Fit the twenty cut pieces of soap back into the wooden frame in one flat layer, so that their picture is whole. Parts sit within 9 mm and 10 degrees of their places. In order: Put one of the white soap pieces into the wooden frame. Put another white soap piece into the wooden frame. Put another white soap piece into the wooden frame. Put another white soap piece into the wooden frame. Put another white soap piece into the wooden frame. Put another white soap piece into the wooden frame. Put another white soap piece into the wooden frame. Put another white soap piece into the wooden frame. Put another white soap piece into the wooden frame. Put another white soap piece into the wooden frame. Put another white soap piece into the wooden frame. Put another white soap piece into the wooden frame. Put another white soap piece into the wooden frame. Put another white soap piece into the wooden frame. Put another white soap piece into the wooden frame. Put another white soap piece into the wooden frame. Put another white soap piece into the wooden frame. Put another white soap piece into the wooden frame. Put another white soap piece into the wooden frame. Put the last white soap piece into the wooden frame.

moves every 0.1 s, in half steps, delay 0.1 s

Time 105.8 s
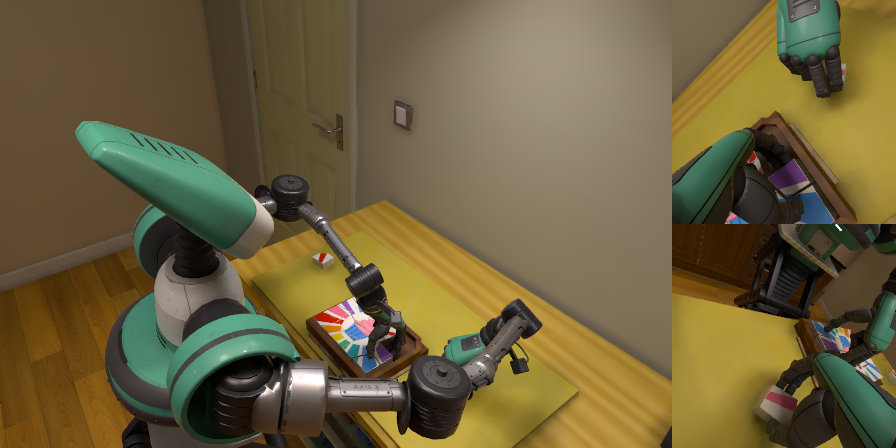C534 R563728430500600500400500510036t515522624i524573625m507573625r490540561l479539556e535662372 L523722449474595484418469452045t516483624i524423625m506423625r490459562l478460555e468657516

R499478502 L495498496l500500502
R498462499m500497500 L498496499t500501500r500500502l500500502
R497452500500502500500e505474486 L502490501
R492462504500512497500t501505499i500497499 L502474501e502482501
R486478509500526497500 L498460506t500503500i500497500m500497500l501501501
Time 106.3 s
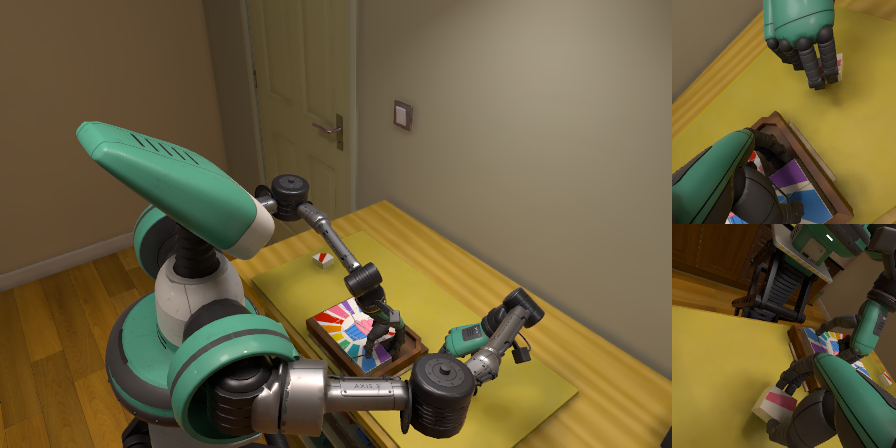C534 R563720431500600500401500511035t515522625i524572625m507573625r491541560l479540554e536658370 L522720448474595484418469452047t515484624i524422625m506422625r490459566l478460559e468657516

R478482516498546496500 L490468527501490498500t500506500i500494500m500495500
R472482522496564495500 L478488554502478497500t500505500
R467480525498572493500 L468494585504460495500
R466482527495574494500e493482438 L458496608506444495500e432492552
R464486529494574495500e494476451 L454498617509438494500e428490549
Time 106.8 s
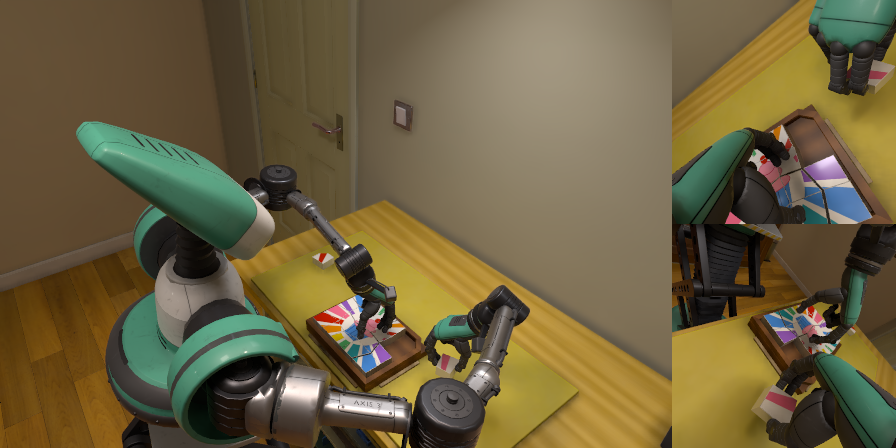C534 R556715435505600495420507559035t515522624i524572625m507573625r491541560l479540554e536656356 L517715463481596481430473434057t515489624i524417625m507417625r490459566l479461559e461654523

R466488527495574496500e492476460 L455500620511436495500e429494543
R466490527495572496500e494476468 L455502620510436497500e427498536
R467492528494572498500e496474482 L456500619510436497500e429498530
R467496528493574500500e499472494 L456500619511436498500e435496522
R466498527493574500500e501472506 L456500619512436501500
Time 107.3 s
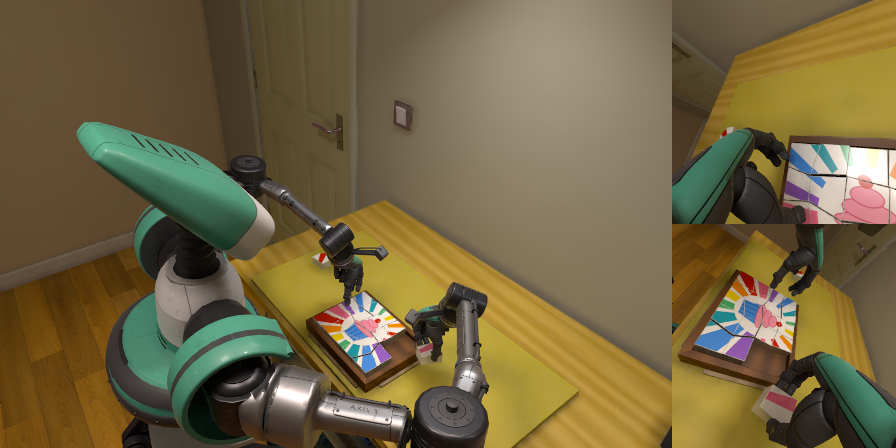C534 R547713443502599486476514596035t515522624i524572625m507573625r491541560l479540554e534649347 L505715495497598482479482404057t515489624i524417625m507417625r490459566l479461559e440652535

R466498527492574501500e503470517 L456500619513436502500
R467500528492574504500e504472528 L457500620512436504500
R467500528492574504500 L459500618512436504500
R467504525492574504500 L458504615511436505500
R470502525494574505500 L459508614511436505500
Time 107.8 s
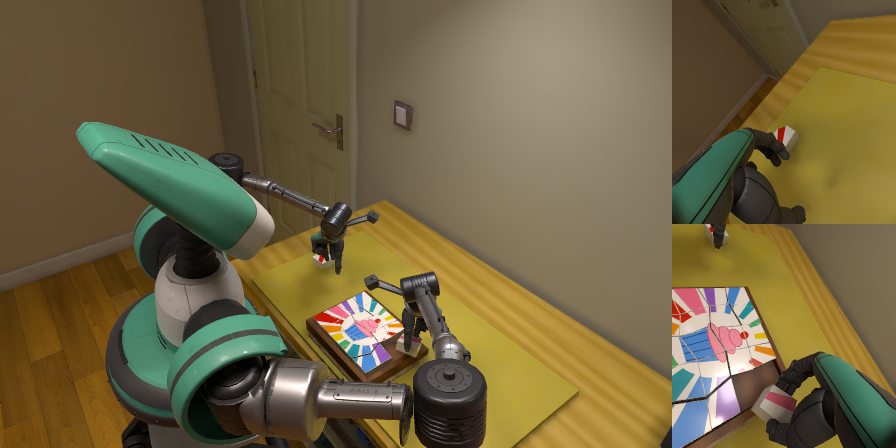C534 R537713450488597481541522588035t515522624i524572625m507573625r491541560l479540554e535642353 L493715527503600493538492408058t515489624i524417625m507417625r490459566l479461559e425652538

R472502524495570506500e504490552 L464514605508438506500
R477500518496554505500e502490541 L475518576506452505500
R486500509498534503500e500492527 L485516544505472504500
R493500503499516502500e499496514 L493510517503488502500
L498502503
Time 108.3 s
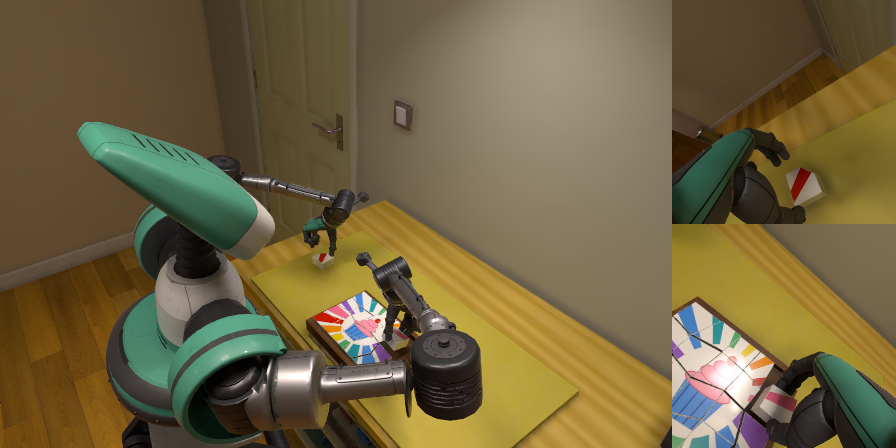C534 R531713455477596486577527558035t515522624i524572625m507573625r491541560l479540554e536639363 L486719548500600499573499432058t515489624i524417625m507417625r490459566l479461559e422654538

hold
R500498500500500500500
R502500501
R502514501497498500500
R500530500496496499500 L500502500
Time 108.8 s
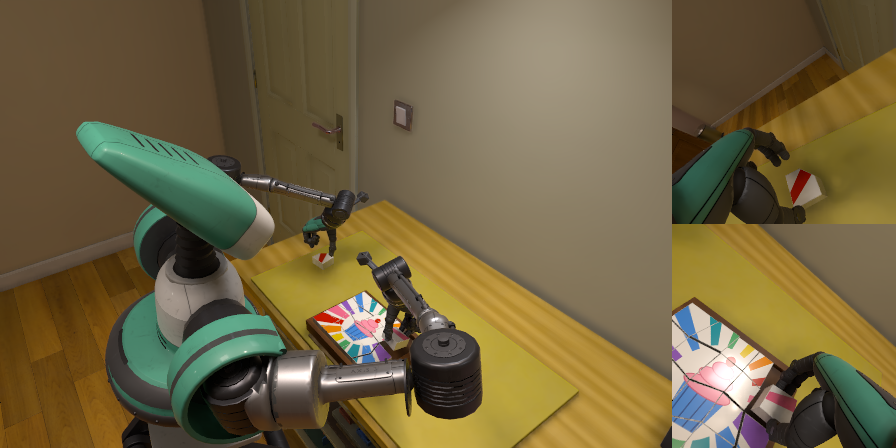C534 R531714455476596486577527557035t515522624i524572625m507573625r491541560l479540554e536639364 L486719548500600500573500432058t515489624i524417625m507417625r490459566l479461559e422654538

R497534500 L500518500500498500500
R496528502 L500534500t500496500i500503500m500503500
R498518503 L500540500t500494500i500509500m500508500
R499508502t500504499i499498500 L500534500t500494500i500511500m500511500
R498504499t500501500i500499500m500499500 L500520500t500495500i500505500m500505500
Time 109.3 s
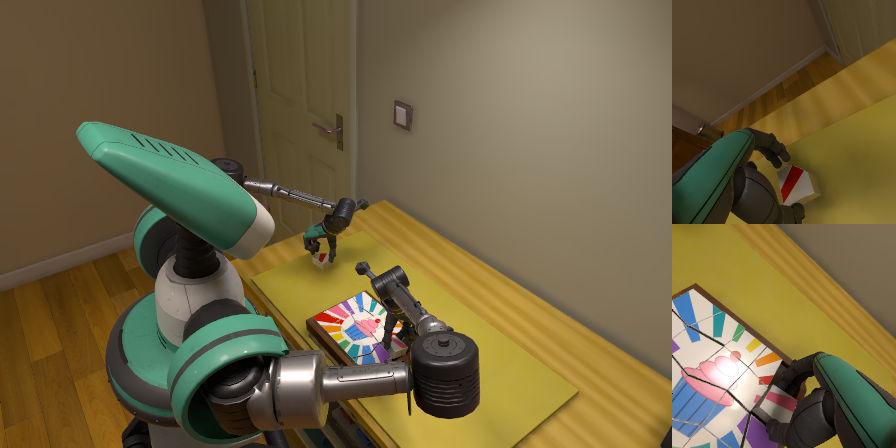C534 R531721455477596484577528558035t515522624i524572625m507573625r491541560l479540554e536642367 L486726549500600500574500432049t515485624i524422625m506422625r490459566l479461559e423656538

R498502499t500499500i500501500m500501500 L500508500t500501500i500504500m500499500
Rt500499500i500501500m500502500 L501504498t500496499i499500500m500501499r500500499l500500499
R498500499t500498500i500502500m500502500 Lt500495499m500503499r500500497l500500498
R495500496t500497500i500503500m500503500 Lt500494500i500501500l500500497
R491498496t500494500i500506500m500505500r500500502l500500502 L498498499i500502500r500500497
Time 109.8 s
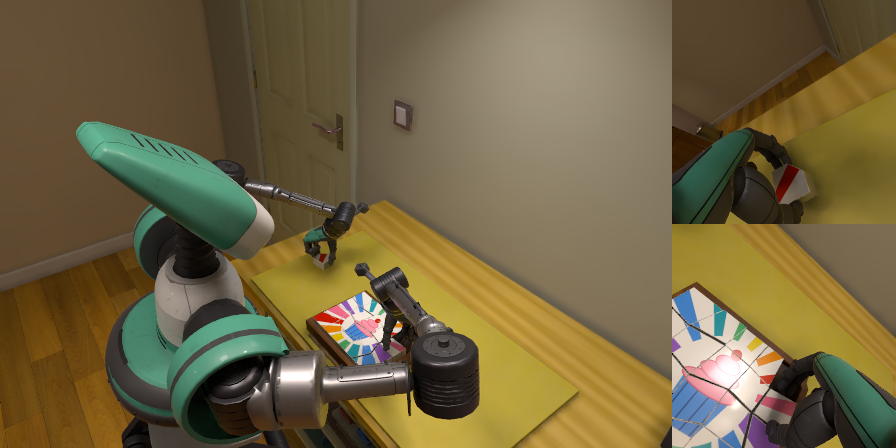C534 R530722455477596484577528558039t515521624i524574625m507575625r491541560l479540554e536643367 L486728549500600500574500432044t515484624i523425625m507424625r490459564l479461558e424657538

R489498495i500504500m500504500l500499503 L498488499r500500497l501499498
R491498496l500498503 L500478500l500499498
R494498495i500501500r499500502l500499503 L500462500r500499498
L502452497
R500496500r500500502 L512460479500508500500e504484501
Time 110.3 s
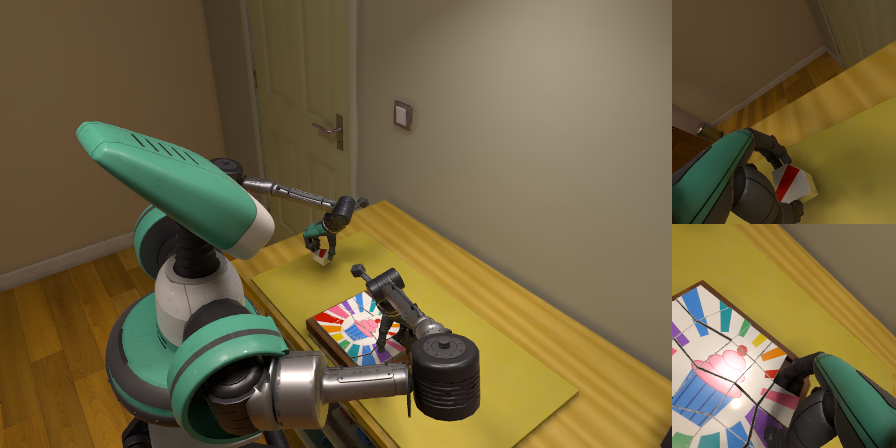C534 R528721454477596484577528558049t515515624i524578625m507579625r490541563l478539558e536643366 L486722548500600500574500432044t515484625i524425625m507424625r490459561l479460555e423655538

R503490502r500500502 L526474457498520499500e516486499
R502472501m499500500r500500502 L542478429497536498500e527492497
R504458495t500497500i500503500m499502500 L556476410494550498500e539494494
R512464474501500498500t500492500i500508500m500508500 L561478399492556497500e546494491
R524474450504500495500t500487500i500513500m500512500 L562482397492556497500e554494487
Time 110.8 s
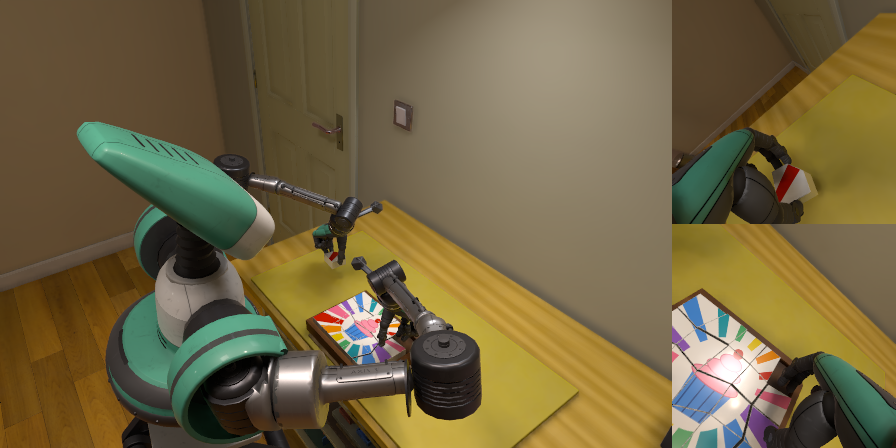C534 R529715453477596484577527558051t515514624i524580625m506580625r490541565l478539559e536640364 L497715532501600496550496413044t515483625i524425625m507424625r490459560l478460555e429653538

R538478421507500490500 L562490397491556499500e555498486
R549474399511500485500 L564492398491556499500e557494482
R553470390512502484500 L564494398491556499500
R551470389510502483500e443508367 L562498397493556500500
R552472392510502483500e429516377 L564500398492556501500
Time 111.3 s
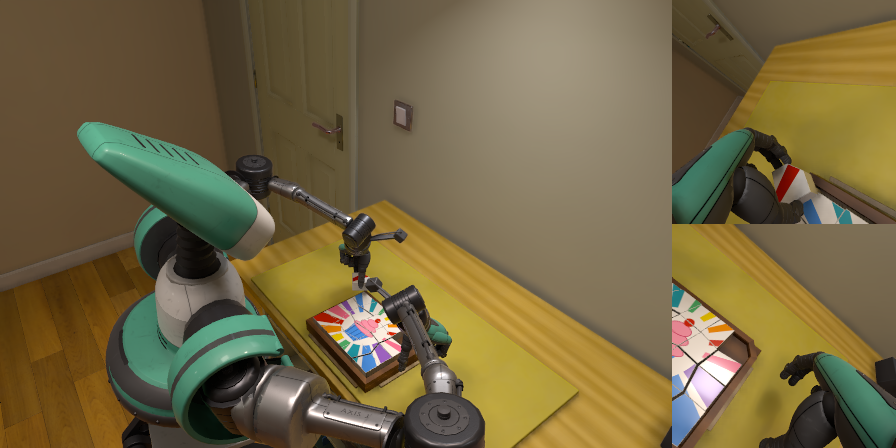C534 R541708429489599493580513559075t515502624i524592625m506591625r490541565l478539559e530639337 L514713503498599489499489401044t515483625i524425625m507424625r490459560l478460555e444651533

R547474401509502484500 L566500399492556501500
R534482426505500489500 L564498398493556502500
R523488455503500492500 L564500398493556502500
R513494479 L565502401492556504500e558498451
L560502410492554504500e554496450
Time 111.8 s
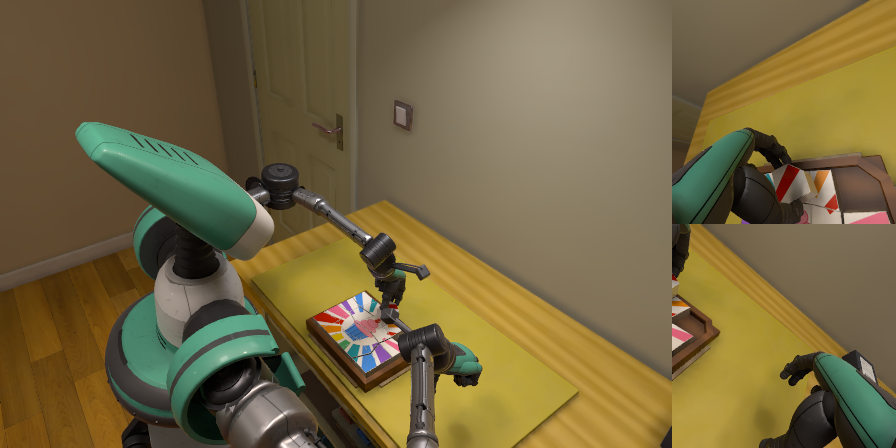C534 R551703410500600500581500559075t515502624i524592625m506591625r490541565l478539559e513645312 L530713478488598487453483413044t515483625i524425625m507424625r490459560l478460555e462652522

L545500434496540502500e538498461
L528502458497526500500
L511500481
L502500497
L499498502498500499500
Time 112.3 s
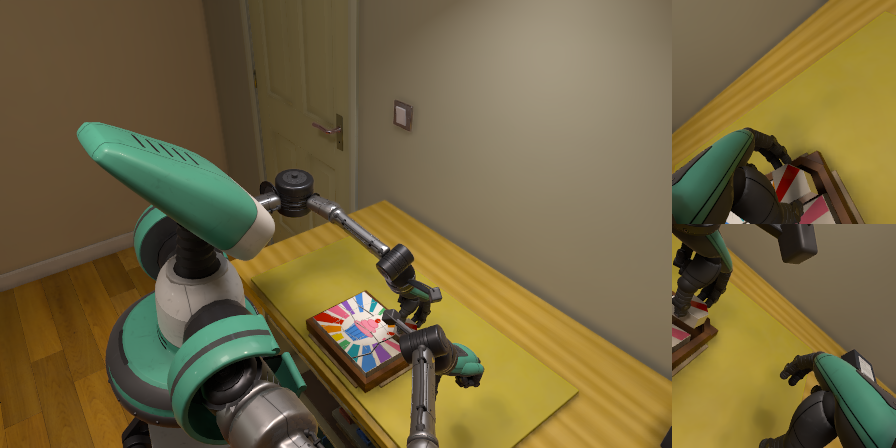C534 R552703409500600499581500559075t515502624i524592625m506591625r490541565l478539559e513645312 L540713462481597488429478433044t515483625i524425625m507424625r490459560l478460555e472652512

hold
L500502500
L502510501498502499500
L502520504497504498500
L501524506497504498500
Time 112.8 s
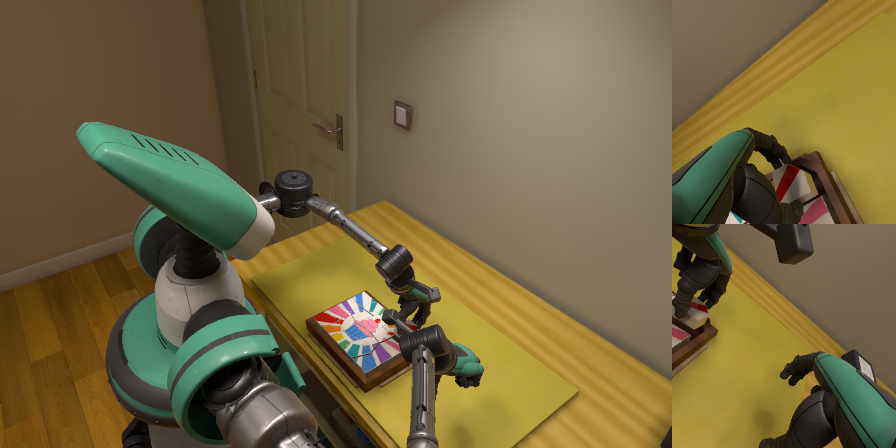C534 R552703409500600499581500559075t515502624i524592625m506591625r490541565l478539559e513645312 L540715462482597487428478435044t515483625i524425625m507424625r490459560l478460555e471652513

L500524503
L497522500
L496518499
L497510500
L499506502t500497500m499502500
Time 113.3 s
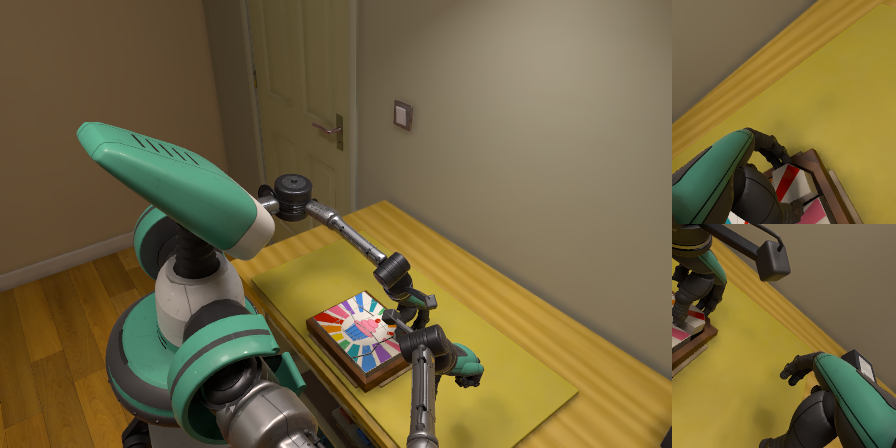C534 R552703409500600499581500559075t515502624i524592625m506591625r490541565l478539559e513645312 L540721463482597486427477436044t515483625i524425625m507424625r490459560l478460555e470656514

Lt500499500i500501500m500501500
L500502500t500501500i500499500m500499500
Lt500501500i500498500
Lt500502500i500497500m500498500
Lt500503500i500497500m500497500
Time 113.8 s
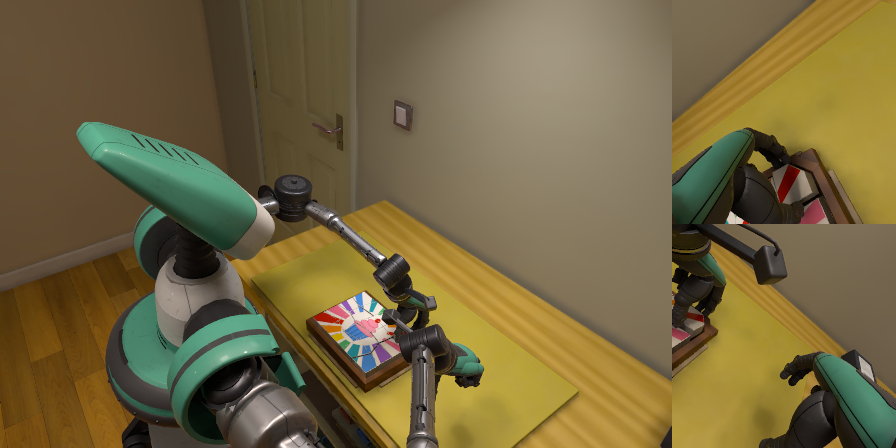C534 R552703409500600499581500559075t515502624i524592625m506591625r490541565l478539559e513645312 L540722463482597486427477436046t515485625i524424625m506423625r490459560l478460555e470656514

Lt500506500i500492500m500494500r500500501l500500501
L500494500t500504500i500492500r500500502l500500502
L498486499i500492500l501501503
L498472499i500497500r500500502
L496460505t500503500i500498500m500497500r499500502l500501502e495476506
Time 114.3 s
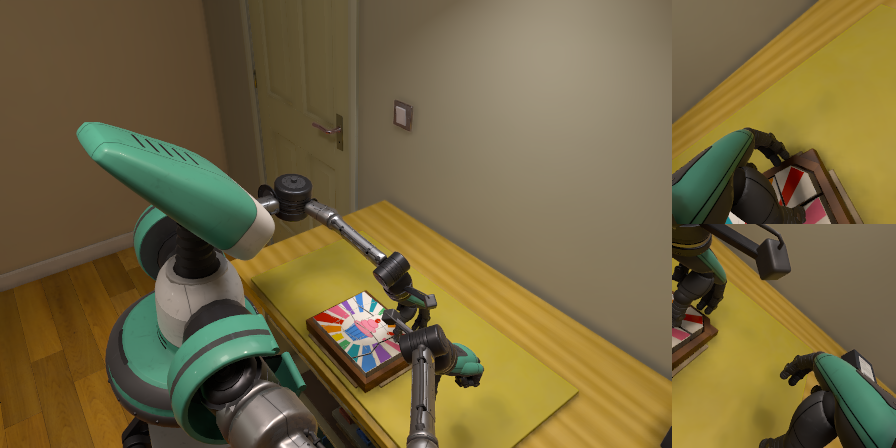C534 R552703410500600499581500559075t515502624i524592625m506591625r490541565l478539559e513645312 L540720463482597486427477436059t515490625i524415625m507417625r490459562l479461557e470656514

L485468524t500508500i500494500m500492500l500500502
L470482545502500497500m500492500r500500502
L451488571504498495500i500495500
L440484590505498494500r500501501
L434484598506500495500r500501501e406484565
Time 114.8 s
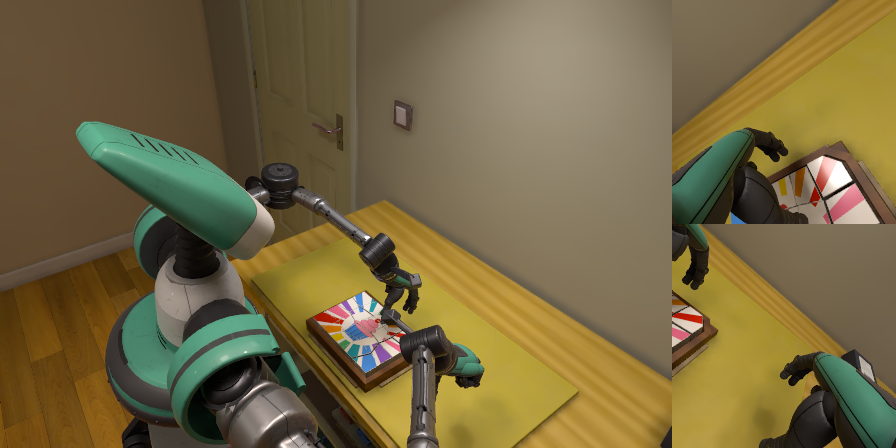C534 R552703409500600499581500559075t515502624i524592625m506591625r490541565l478539559e513645312 L532713475485598488427481435074t515497625i524409625m507409625r490459565l479461559e462652522

L431484598506500495500e396484558
L432484597505498494500e388490549
L435482596505498494500e383492539
L434484598506500495500e382498526
L434484598506498495500e379500516
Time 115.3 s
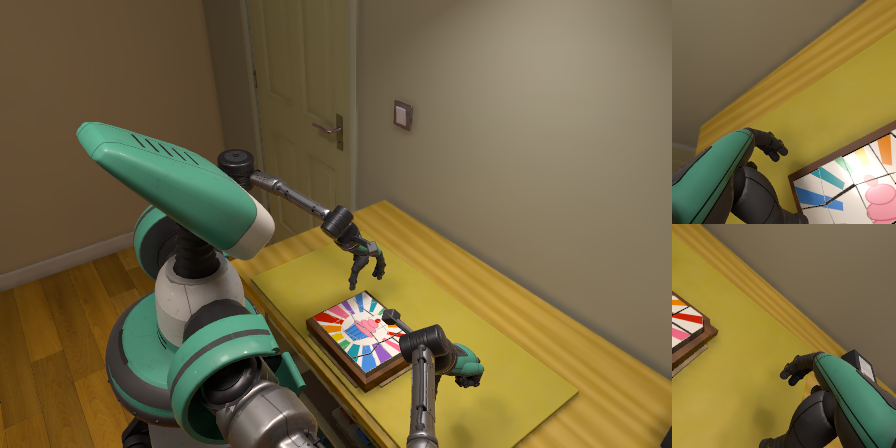C534 R552703409500600500581500559075t515502624i524592625m506591625r490541565l478539559e513645312 L514709501492599493426489434074t515498625i524408625m507408625r490460566l479461559e433649537

L432484597506498495500e378500505
L432484597507500493500
L436482595506500492500
L441484588505498494500
L455490566505498496500
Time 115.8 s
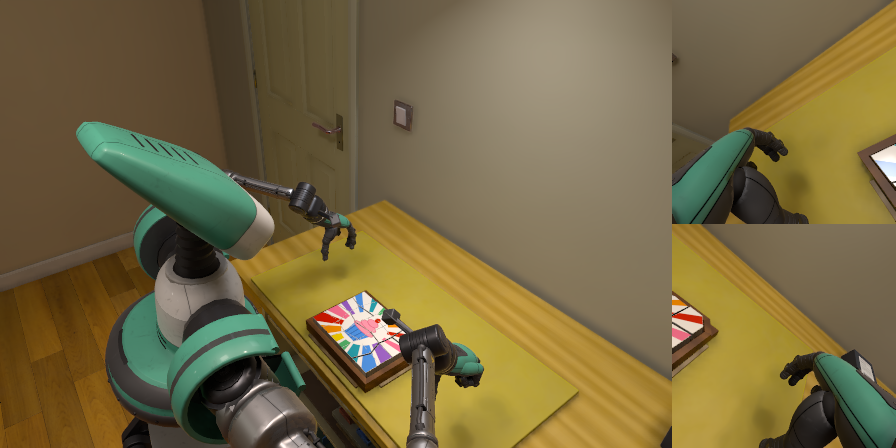C534 R552703410500600499581500559075t515502624i524592625m506591625r490541565l478539559e513645312 L496704528498600498426498433074t515498625i524408625m507408625r490460566l479461559e399650537

L472494542
L489496519
hold
hold
hold
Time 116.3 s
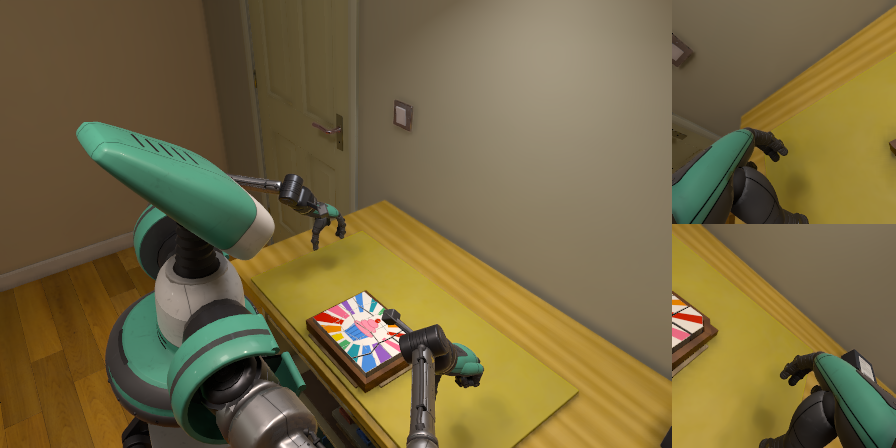C534 R552703409500600499581500559075t515502624i524592625m506591625r490541565l478539559e513645312 L491703536499600500426499432074t515498625i524408625m507408625r490460566l479461559e388650534

hold
hold
L500500500
hold
hold
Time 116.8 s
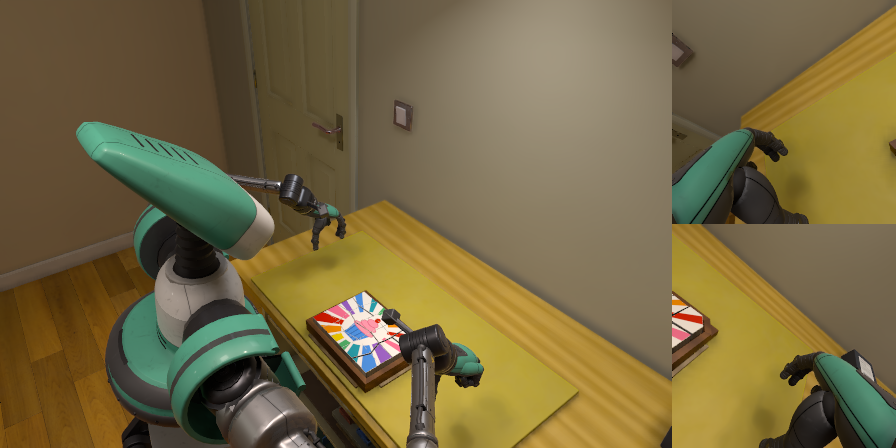C534 R552703410500600499581500559075t515502624i524592625m506591625r490541565l478539559e513645312 L491703535499600500427500432074t515498625i524408625m507408625r490460566l479461559e388650534

done
